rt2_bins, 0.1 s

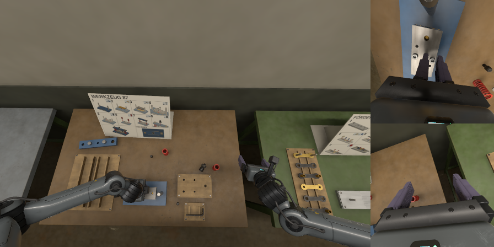R 311 -301 235, 62 -10 -78, -15 -99 0, 94. L 188 218 62, 0 0 -100, 100 -1 0, 20. Base. Head 0 69. Camera 216 0 950, 36 0 -93, 0 -100 0

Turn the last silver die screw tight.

0 128 128 128 128 128 128 0 128 128 128 128 129 170 201 128 128 128 128 128
